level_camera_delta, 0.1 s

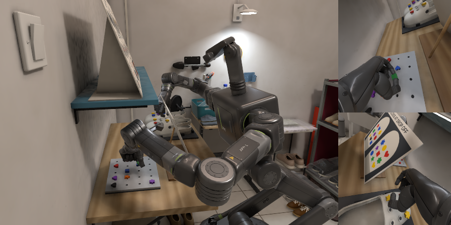R -22 389 1194, 6 99 -11, -45 -7 -89, 14, tips 17 26 107, 17 67 108, 7 43 74, -10 40 66, -22 39 60. L -124 475 849, 17 98 12, 51 2 -86, 5, tips 18 -32 106, 18 -59 108, 7 -44 66, -10 -41 59, -22 -41 54. Base. Camera 514, 0 29 96, 100 1 0

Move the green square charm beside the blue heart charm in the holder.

R500500500500500500501t500500501i500499500m500500500r500500500l501500500 L497504499499496500497t500499499i500504498m500500500r500500500l500500500 B500500500
